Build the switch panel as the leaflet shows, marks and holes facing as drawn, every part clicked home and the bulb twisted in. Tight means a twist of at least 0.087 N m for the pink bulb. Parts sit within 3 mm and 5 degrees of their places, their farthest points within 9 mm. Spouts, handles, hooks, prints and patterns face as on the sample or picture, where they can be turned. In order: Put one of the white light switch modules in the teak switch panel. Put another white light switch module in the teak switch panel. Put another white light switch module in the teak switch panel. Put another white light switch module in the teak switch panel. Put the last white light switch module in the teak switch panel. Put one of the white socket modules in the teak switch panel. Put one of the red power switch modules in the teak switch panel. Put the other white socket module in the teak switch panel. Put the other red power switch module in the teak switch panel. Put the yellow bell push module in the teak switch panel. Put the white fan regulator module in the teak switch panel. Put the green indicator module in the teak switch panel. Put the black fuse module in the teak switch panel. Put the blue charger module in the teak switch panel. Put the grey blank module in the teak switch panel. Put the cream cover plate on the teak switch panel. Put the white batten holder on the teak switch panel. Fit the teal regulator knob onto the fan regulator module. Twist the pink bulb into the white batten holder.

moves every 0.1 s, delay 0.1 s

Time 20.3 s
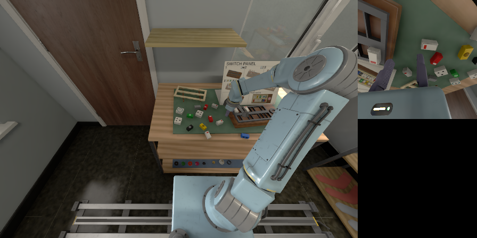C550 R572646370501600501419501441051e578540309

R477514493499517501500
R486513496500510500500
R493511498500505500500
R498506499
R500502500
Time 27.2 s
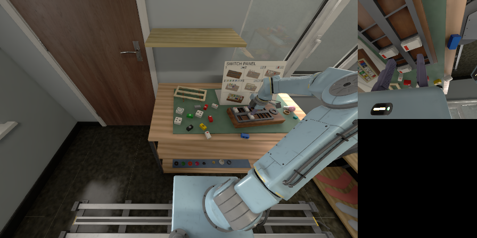C550 R612641372500600501488501401051e604549300

R470502524499535500500
R470504523500535500500
R470505524500536500500
R471504524500536500500
R470504524500536500500e481506522
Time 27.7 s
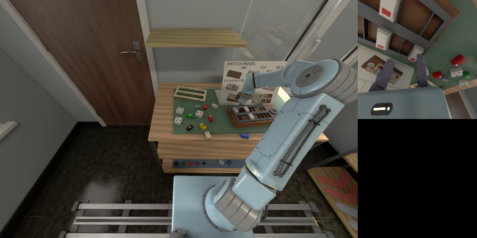C550 R596642385500600500429500429051e593550313

R470504524500536500500
R471504524500536500500
R470504524500536500500
R471504523500536500500
R471505523500536500500
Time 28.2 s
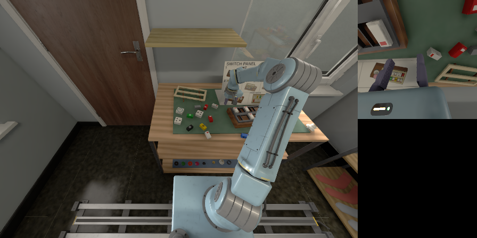C550 R580644398500600500401500490051e581553325

R471507523500535500500
R472507522500534500500
R476511520500529500500
R482513515500522500500
R489513509500514500500
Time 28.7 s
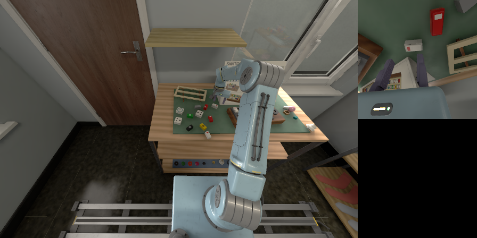C550 R566649410500600500412500548051e568560336

R495510504500506500500
R499506501500502501500
R500502500
R500500500500500500500
hold
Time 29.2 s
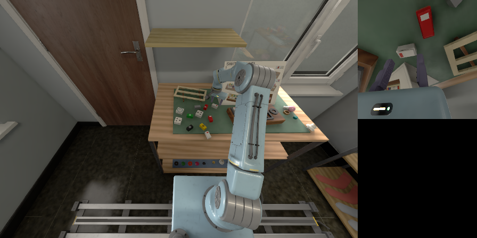C550 R564653411500600500417500556051e565563339

hold
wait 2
R501509499
R503517498
R503516499
R501509499500500500460
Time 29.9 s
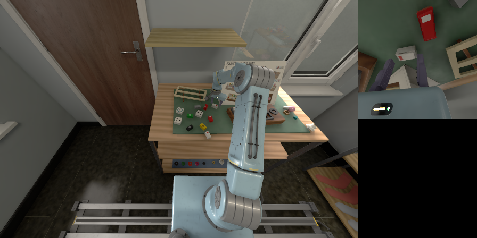C550 R564656411500600500417500556051e566564340

R500504500500500500460
R500501500500500500460
R500500500500500500460
R500500500500500500490
R500500500500499500490
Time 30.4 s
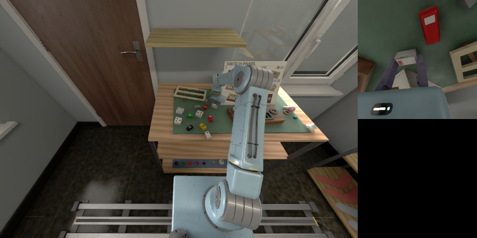C550 R564659411500600500417500556041e566566341

R500499500500499500490
R501494500
R502488500500498500500e504495495
R509481497501491500500e509491491
R516479493500484500500e514488488
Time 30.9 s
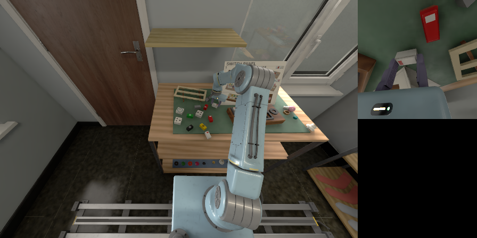C550 R565656411500600500416500554041e567564340

R526479490500474500500
R531482488500467500500
R535485486500464500500
R535488486500464500500
R536490486500463500500
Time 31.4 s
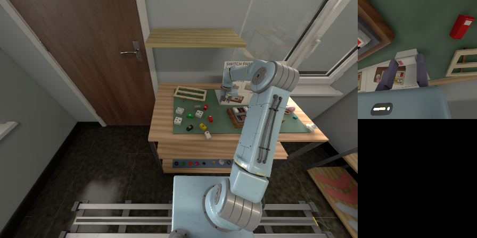C550 R579646405500600500400500507041e578559332

R535490486500463500500
R535489486500463500500
R536489486500463500500
R536489485501463500500
R536489485501463500500
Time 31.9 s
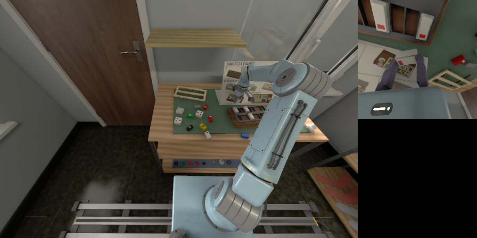C550 R598640397500600500419500441041e591557323

R535490486500463500500
R535491486500463500500e524504484
R536494485500463500500
R535498486500465500500
R529506489500470500500
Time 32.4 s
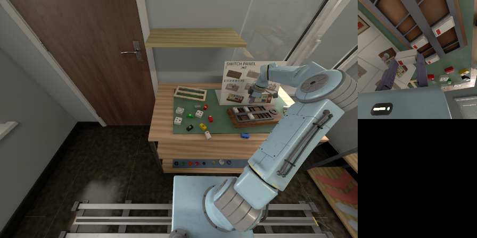C550 R618635389500600500475500403041e603557313

R522514491500477500500
R512516496500487500500
R505514498500494500500
R501508500
hold
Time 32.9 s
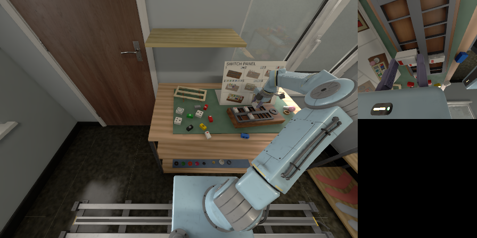C550 R628641385500600500512500401041e610562311

R500501500
hold
R500500500
hold
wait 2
R500505500
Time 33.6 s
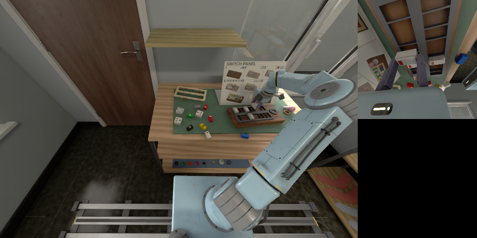C550 R628642385500600500512500401041e610562311

R500511499
R500515500
R500516500
R500517500
R500516499
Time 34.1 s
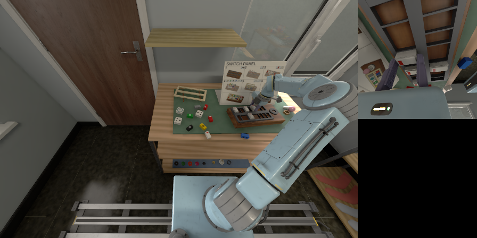C550 R628648385500600500512500401041e612564312

R500515499
R500519499
R500520499
hold
hold
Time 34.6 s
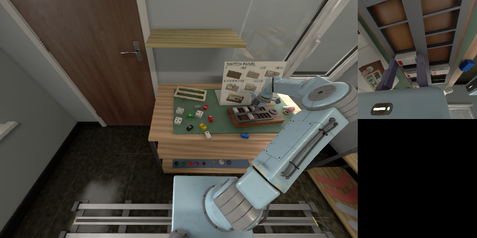C550 R628650386500600502512502401041e613565313

R500510499
R500502499498500500510
R500501499498500500506
R500499500
hold
hold
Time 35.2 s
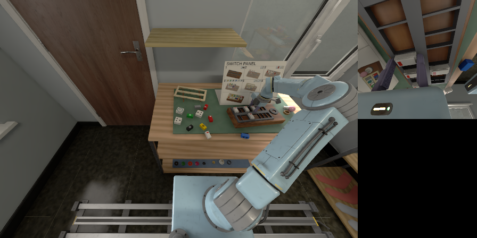C550 R628650385500600500512500401047e612564312

R500500499
R500499498
R501492499
R500485500e500495494
R498483499501502500500e499493493
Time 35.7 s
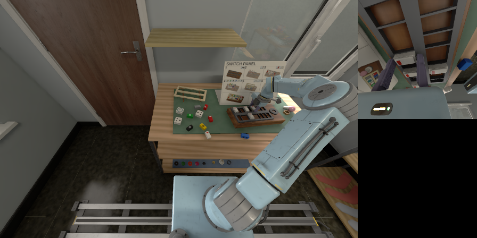C550 R628647385500600500512500401047e612563311

R495486497501506501500
R487490495501513501500
R479494492501520500504
R472498488502527501500
R467501486503533501500
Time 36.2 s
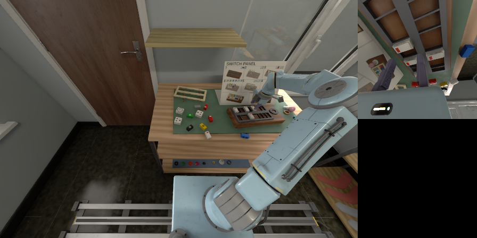C550 R621641382500600502488502401051e606555307

R464502484503536502500
R462504485503537503500
R465504485503536503500
R464504485502536503500
R463504484502537504500
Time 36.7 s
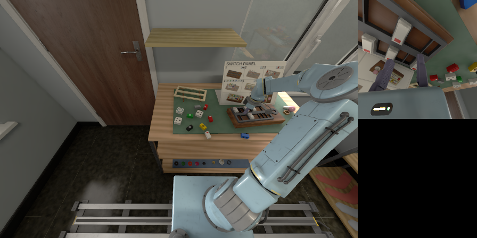C550 R603643374499600508434506425051e596545303

R464505484503537504500
R465504484503536505500
R464504485502536505500
R464504485502536506500
R464504485502536506500
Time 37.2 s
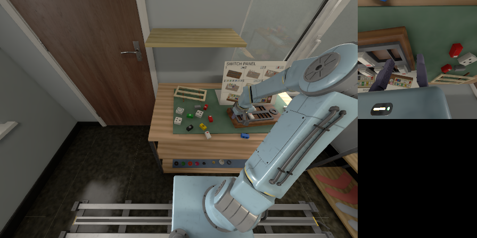C550 R583645366499599514401501485051e580536302

R464504483502537507500
R464504484502535507500
R465504484502535507500
R465504485503535508500
R464505485503536508500
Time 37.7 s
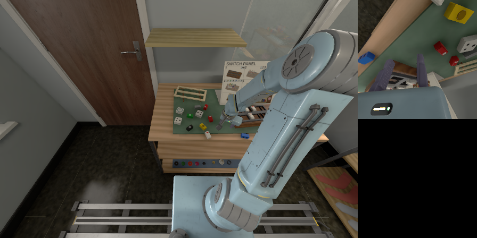C550 R564647357498598520414488550051e563531299

R467506485502534508500
R470507488501528508500
R477507491501522507500
R484507495501515504500
R491506498500508502500
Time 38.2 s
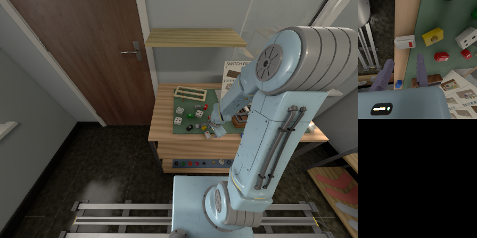C550 R547650350497597526458475587051e550529298

R496504500500503501500
R499502500500501501500
hold
hold
hold
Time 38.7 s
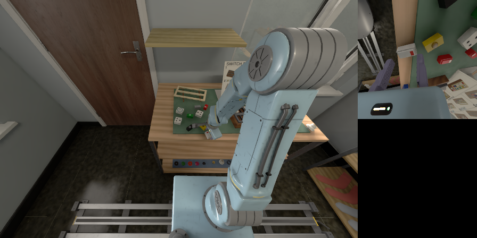C550 R544652350497596526465474590051e548530300

R500502500499500499500
R500506501
R499510502498500498500
R500513502498500498500
R499511501
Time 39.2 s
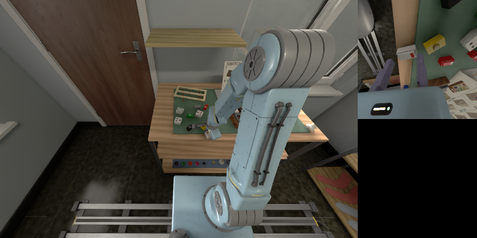C550 R544655350499597525465477591051e546531303

R500508500
R500504500
hold
hold
R500500500499500500460
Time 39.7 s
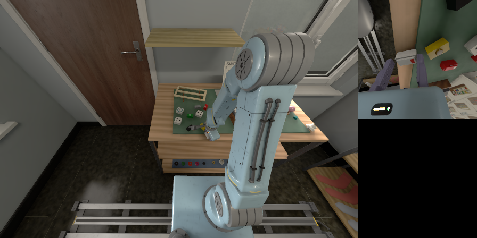C550 R544658351500597524465477591051e545533307

R500500500499500500460
R500501500500500500460
R500500500500500500460
R500500500500500500490
R500500500500500500490
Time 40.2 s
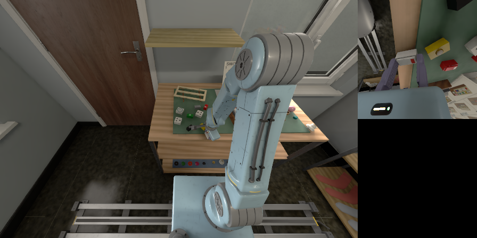C550 R544658351500597523465478591041e545533307

R500500500500500500490
R500495500
R502490502
R511486508499501500500
R521485515498502500500
